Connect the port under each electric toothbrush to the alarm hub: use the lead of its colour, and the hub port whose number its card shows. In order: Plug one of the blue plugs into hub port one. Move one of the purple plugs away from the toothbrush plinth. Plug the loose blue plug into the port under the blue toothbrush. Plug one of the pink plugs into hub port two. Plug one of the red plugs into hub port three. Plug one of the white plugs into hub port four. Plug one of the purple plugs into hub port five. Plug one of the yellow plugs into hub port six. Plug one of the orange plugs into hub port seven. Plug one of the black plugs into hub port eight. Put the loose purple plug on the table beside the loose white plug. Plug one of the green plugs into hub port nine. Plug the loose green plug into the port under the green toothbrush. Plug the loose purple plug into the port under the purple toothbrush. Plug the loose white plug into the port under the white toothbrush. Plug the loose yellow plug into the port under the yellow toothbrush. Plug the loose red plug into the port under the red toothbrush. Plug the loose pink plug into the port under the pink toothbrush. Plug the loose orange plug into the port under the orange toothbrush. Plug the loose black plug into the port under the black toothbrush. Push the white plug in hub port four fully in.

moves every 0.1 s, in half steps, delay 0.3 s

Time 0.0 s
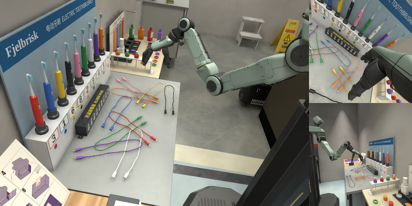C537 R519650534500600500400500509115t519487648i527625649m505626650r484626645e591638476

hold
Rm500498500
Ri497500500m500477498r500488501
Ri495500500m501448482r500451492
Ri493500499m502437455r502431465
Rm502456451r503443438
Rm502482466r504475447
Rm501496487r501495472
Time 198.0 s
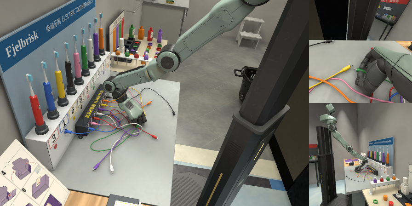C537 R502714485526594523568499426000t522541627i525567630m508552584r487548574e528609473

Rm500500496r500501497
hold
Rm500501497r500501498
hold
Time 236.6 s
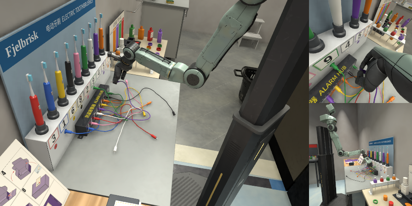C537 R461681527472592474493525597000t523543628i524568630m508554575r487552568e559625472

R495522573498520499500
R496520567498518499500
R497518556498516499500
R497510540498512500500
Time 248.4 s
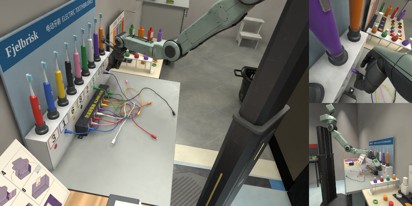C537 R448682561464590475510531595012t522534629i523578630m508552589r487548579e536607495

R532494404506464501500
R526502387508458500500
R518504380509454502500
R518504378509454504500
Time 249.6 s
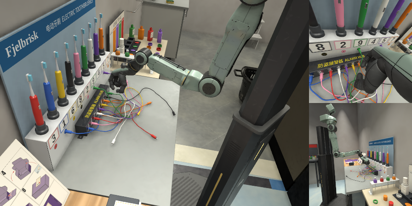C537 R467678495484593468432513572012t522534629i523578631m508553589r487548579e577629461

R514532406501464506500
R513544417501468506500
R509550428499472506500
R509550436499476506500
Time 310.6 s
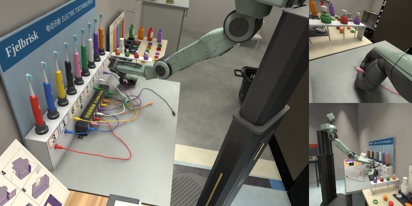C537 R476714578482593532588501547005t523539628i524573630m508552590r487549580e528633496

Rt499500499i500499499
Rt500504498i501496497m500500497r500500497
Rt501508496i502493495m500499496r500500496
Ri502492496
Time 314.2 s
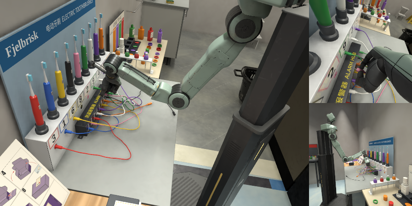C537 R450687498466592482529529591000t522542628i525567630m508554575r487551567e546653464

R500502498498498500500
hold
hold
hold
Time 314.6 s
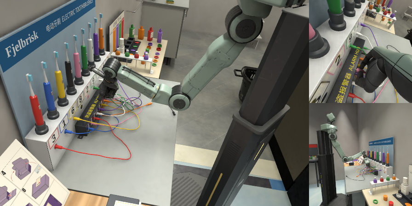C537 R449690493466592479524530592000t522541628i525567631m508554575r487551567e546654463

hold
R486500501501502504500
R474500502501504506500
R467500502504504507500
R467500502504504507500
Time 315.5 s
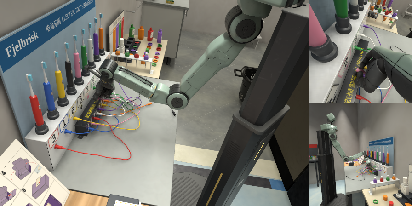C537 R442690493461590480524530592000t522541629i525567631m508554575r487551567e543652463

R486500503
R488500501
R492500500501502504500
R496500499501502506500
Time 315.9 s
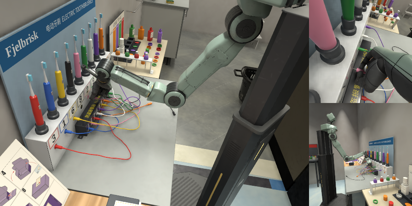C537 R438690494461590481524530592000t522541629i525567631m508554575r487551567e539650463

Rt503506497i501494497
R496500501t502507497
Rt502508497i501493496
Rt502509496i501492495
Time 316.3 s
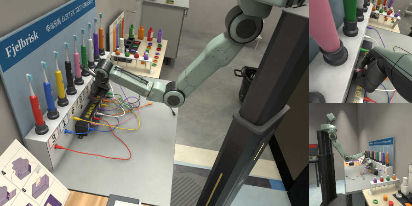C537 R436690494459589481524531592000t523542629i525567631m508554575r487551567e539650463

Rt503512494i502488493m500500501r500500501
R492498500500504500500t504520489i504481488m500500502r500500502
R488498501500510498500t505526484i506476483m500500501
R484500502499510496500t505527484r499500500
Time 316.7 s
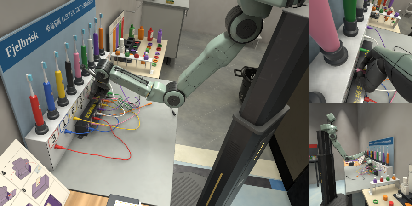C537 R436690494458589481524531592000t523542628i525567631m508554575r487551567e539650463

R483498504500510498500i506475482m500500499r500500499
R481498505
R479500505500502500500
R479500505t505527484i506474481
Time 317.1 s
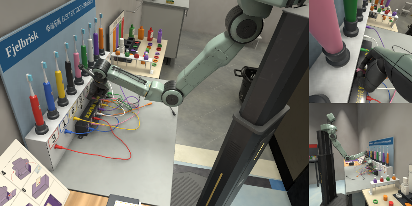C537 R435690494459590483529530591000t523542628i525567631m508554577r486551568e536649463

hold
hold
hold
hold
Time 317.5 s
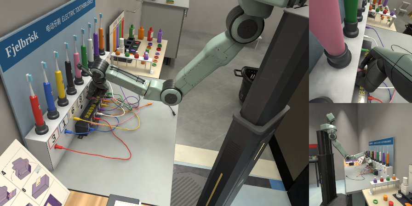C537 R434689494459590484532530590000t521543628i524567632m508554576r487551568e534647463

R490500502t505520488i505479486
R492500502t501507497i501492496
R494500501500498500500t500499500i500500501
R498500500500492500500i500501500
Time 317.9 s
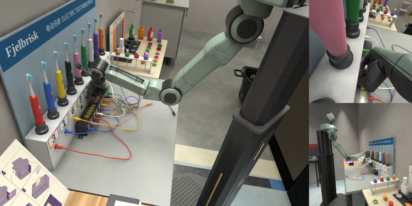C537 R433689494459590484532530590000t520543628i524567632m508554576r487551568e534647463

R500502500500488498500t501499500
R502502500500488498500t500499500i500501499
Rt500496500i499503500
Rt501492500i499509499m500499504r500499503
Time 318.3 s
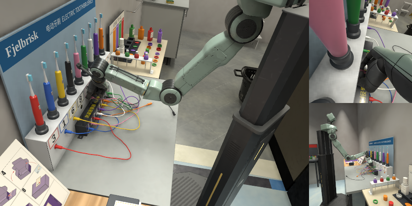C537 R433689495459589483529530591000t520542629i524568632m508554576r487551568e535648464

R502500500t502491501i499512499m500500507r500498507
Rt501495500i499506499m500500507r500497508
Rt501500500m500500507r500499507
R502494501i500498500m500499506r500500505
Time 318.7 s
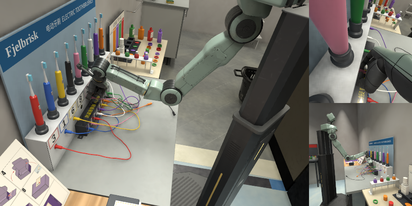C537 R433689494460590481524530592006t520538628i524573632m508553577r487551568e535648464

R506486501m500499505r500500503
R515478501
R520474499r500500501
R520478499
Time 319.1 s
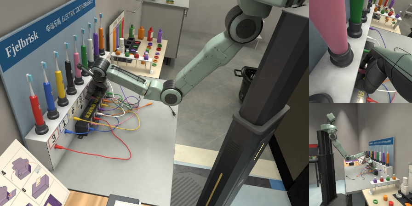C537 R433689495460590481524530592013t522534629i523579631m508553587r487549578e536648464

R516484500
R508492500
R502498500
hold
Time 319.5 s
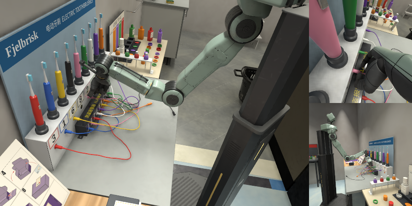C537 R437684494460590481524530592011t522535629i523578631m508552589r487549580e538649464

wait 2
R500502500
Re504490499
Re508480498
Re508474500
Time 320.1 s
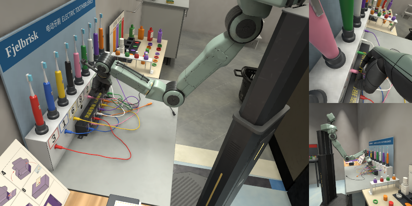C537 R438683494460590481524530592011t522535629i523578631m508552589r487549580e539650464

Re510472500
Re510470500
Re508468498
Re508466498
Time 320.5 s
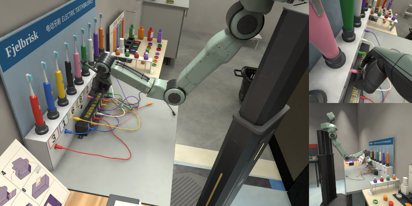C537 R438683494460590481524530592011t522535629i523578631m508552589r487549580e540646463

Re508464498
Re508464498
Re506464499
Re506468499
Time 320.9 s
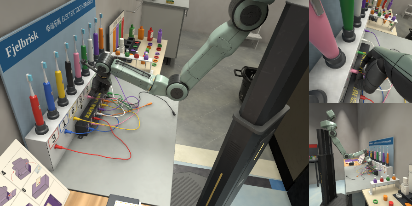C537 R438683494460590481524530592011t522535629i523578631m508552589r487549580e541637463

Re504472499
R500498500e502478500
Re502484500
hold
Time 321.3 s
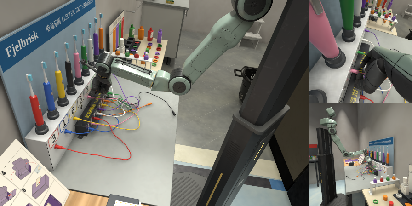C537 R438683494460590481524530592011t522535629i523578631m508552589r487549580e542631463

hold
hold
hold
R512490499500498500500
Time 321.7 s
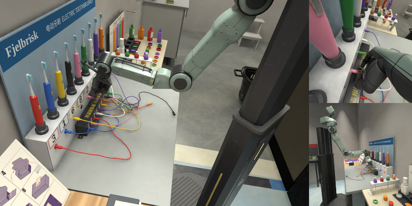C537 R438683494460590481524530592011t522535629i523578631m508552589r487549580e542627463

R528480497500494500500
R543476500500482502500
R553476506502468501500
R552484512504454501500
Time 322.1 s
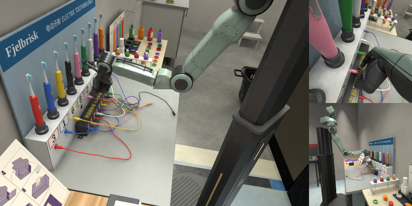C537 R440682494461590480523530592011t522535629i523578631m508552589r487549580e544628463

R545494514504442501500
R537500516502440501500
R533500517502442501500
R530502515505444503500
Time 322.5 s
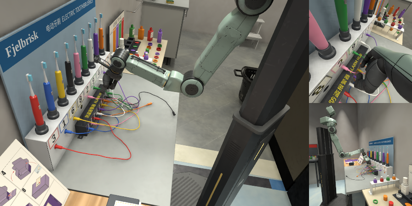C537 R451677495467590472496528596011t522535629i523578631m508552589r487549580e557633463

R530504515503444503500
R530502515503444503500
R528502516503444503500
R528502516501442504500
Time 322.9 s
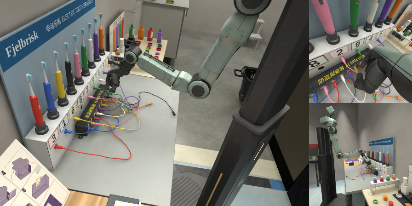C537 R459678498480590462454525585011t522535629i523578631m508552589r487549580e566635464

R528502516501442504500
R530502515501442506500
R531504517501440506500
R531504517499438504500
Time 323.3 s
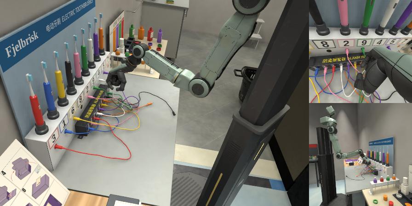C537 R466678501495591458421522557011t522535629i523578631m508552589r487549580e569636467

R531504519497434505500
R532508521498430507500
R532508521498430507500
R532508521495428505500
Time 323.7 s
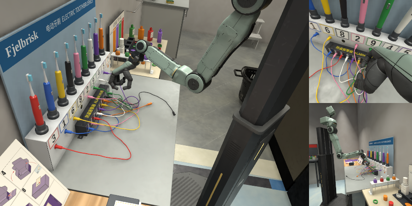C537 R474679505511591460403518515011t522535629i523578631m508552589r487549580e565634474

R532508521495426503500
R532510521495426503500
R531514519493426504500
R533518519492426502500
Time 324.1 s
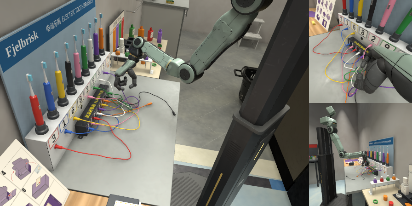C537 R482681510526591467409512461011t522535629i523578631m508552589r487549580e557629485

R534530514494428501500
R534542512496430501500
R535550508496430501500
R538554505497430503500
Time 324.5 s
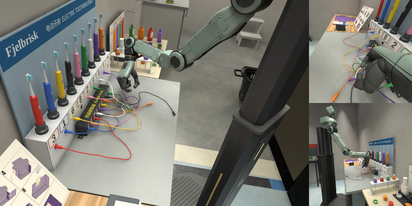C537 R491686515539590483449505414011t522535629i523578631m508552589r487549580e542618498

R544554504497428505500
R548550503497428505500
R547538499499434504500
R542526494499448504500
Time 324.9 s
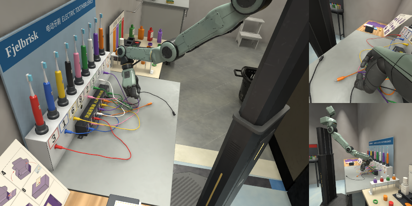C537 R498696517541591498494501400011t522535629i523578631m508552589r487549580e534611500

R527514493501466504500
R512506497502484501500
hold
R500500502
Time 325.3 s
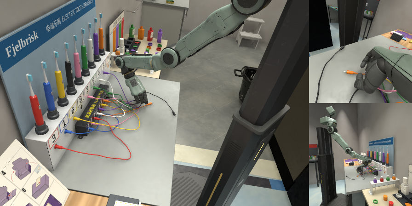C537 R508704518535593513537499407011t522535629i523578631m508552589r487549580e535615494

hold
hold
hold
R507506504
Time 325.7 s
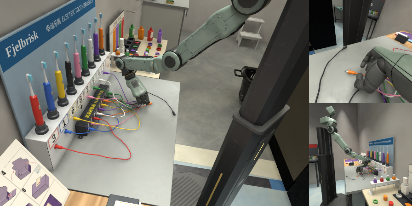C537 R508704518534593515541500409011t522535629i523578631m508552589r487549580e537618491

R514514509
R526522512
R532530515498498500500
R528532512
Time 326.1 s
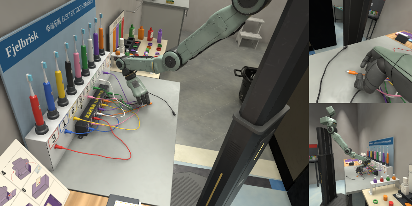C537 R509705518534593516541500409011t522535629i523578631m508552589r487549580e537618491

R516528506
R505520503
R500514502
hold
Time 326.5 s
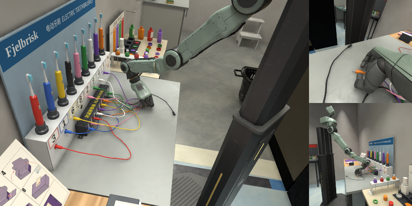C537 R516712521534593515542499409011t522535629i523578631m508552589r487549580e538617494

R500504500
hold
Rt500502501i501497500
Rt500504500i501495500
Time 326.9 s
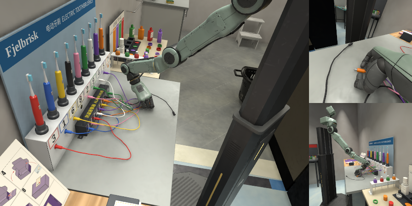C537 R516713521534593515542500409011t522535628i523578630m508552589r487549580e536616495

hold
Ri500495500
Rt499502501i500496501
Ri500496501
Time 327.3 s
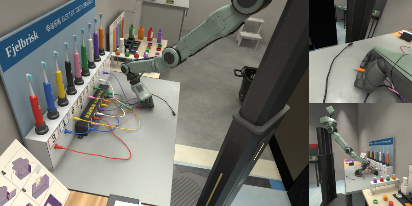C537 R515714521533593515542500409007t523537628i524574630m508552589r487549580e536615495

Rt499502501i500495501
Rt499503500i500495500
Rt499501500i500499499
Rt500504498i501496497m500500498r500500498
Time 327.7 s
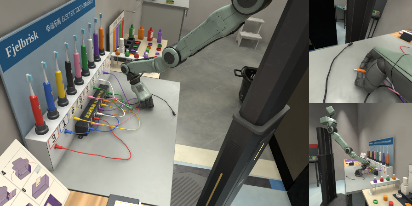C537 R515713521533593515542500409002t523540628i524569631m508552589r487549580e536615495

Rt501508496i502492495m500500496r500500496
Rt501509496i502491495
Rt500510497i501491496m500500496r500500497
Ri501491496m500500496r500500497
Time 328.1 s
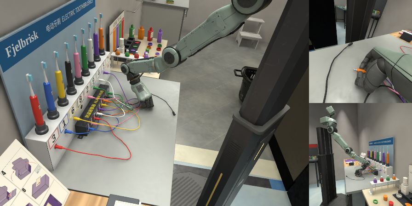C537 R515714521533593515542500409000t523541628i525568630m508552588r487549578e536615495

Rm500500496r500500497
Rt500509496m500500496r500500497
Rm500500496r500501497
R501500498
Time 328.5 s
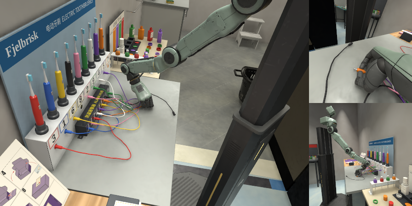C537 R515714521533593515542500409000t523541628i525567630m508552582r487549573e536615495

R501494498m500501497r500501497
R500484500500504500500
R498472507502512500500t500506497i501494497m500501498r500501498
R499468521502526501500t500504498i501497498r500501498
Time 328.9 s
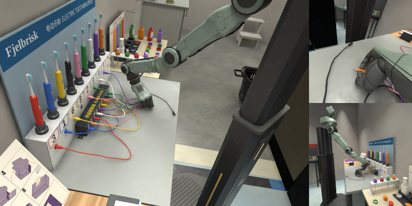C537 R515713521534593515542500409000t523541628i525567630m508552578r487550570e536616495

R501470539503544503500r500502499
R504474552504560501500
R507478564504572501500i500495498
R508480568507578502500t501506498i501494498
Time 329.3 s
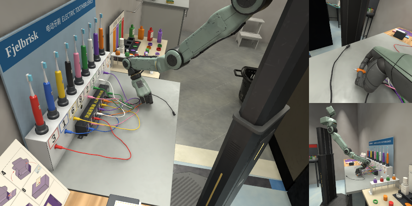C537 R515707524534593511527502404000t523541628i525567630m508554576r487551568e540618495

R509480570509580502500t501507497i501493497
R506480568506580501500t501508496
R504476567506580499500t501509496i501492496
R495466563508580498500t501510495i502491495
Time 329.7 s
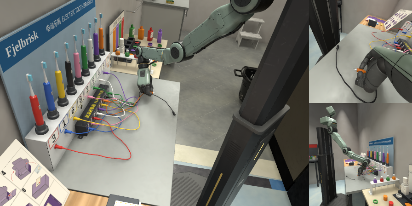C537 R517703538536593496472506404000t523541628i525567631m508554576r487552567e547615507

R478452555508580498500
R466442545507578496500t502511495i502490495
R456440537505574495500
R448446533503572495500
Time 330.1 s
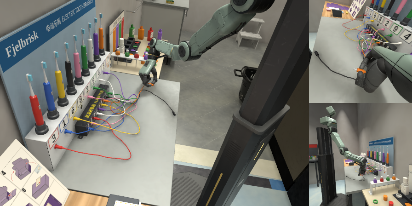C537 R516696551529593479421511439000t522541628i525567630m508554576r487552567e557615513

R444460532503572495500
R442474532503574495500
R443488530501574494500
R445498530501574494500
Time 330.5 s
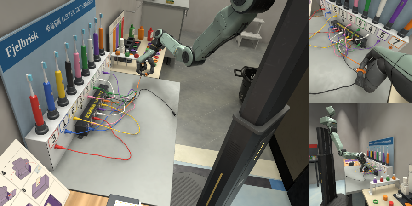C537 R505683560518593469402516492000t523542628i525567631m508554576r487552567e562620509

R447502527501572494500
R449502527501566496500
R451502526501564496500
R455502525499562494500
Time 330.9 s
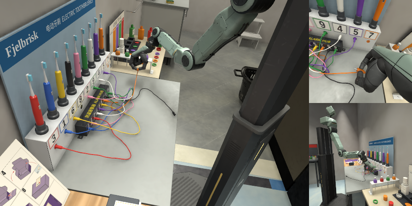C537 R492681566503593463414521546000t523542628i525567631m508554576r487552567e561623504

R454502523499560494500
R454506523499560496500
R454510521499560496500
R456516521497560497500
